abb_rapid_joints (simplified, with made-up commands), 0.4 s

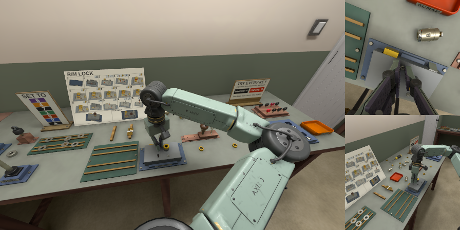R joints 66 99 -72 125 -72 99 -138, 596 -13 55, 0 1 -100, 35 -94 0, 9. Torso joints 548. Base. Camera 242 -14 490, 78 -13 -62, -16 -99 0
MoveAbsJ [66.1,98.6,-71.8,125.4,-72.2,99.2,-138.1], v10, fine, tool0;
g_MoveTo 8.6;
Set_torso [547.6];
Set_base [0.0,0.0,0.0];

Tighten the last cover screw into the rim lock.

MoveAbsJ [67.4,106.1,-75.4,125.4,-68.7,92.1,-86.4], v80, fine, tool0;
g_MoveTo 5.3;
Set_base [0.0,-0.1,0.0];
